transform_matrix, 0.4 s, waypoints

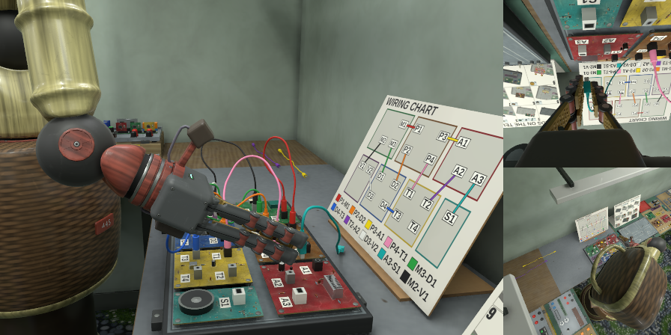R 624 -209 927, 79 40 -47, -45 90 2, 13. Base. Camera 711 -701 1160, -25 93 -26, 96 26 1
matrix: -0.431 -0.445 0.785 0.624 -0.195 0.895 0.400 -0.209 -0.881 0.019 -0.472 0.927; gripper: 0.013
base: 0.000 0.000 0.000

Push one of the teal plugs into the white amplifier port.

matrix: -0.435 -0.415 0.799 0.625 -0.203 0.910 0.362 -0.219 -0.877 -0.005 -0.480 0.896; gripper: 0.000
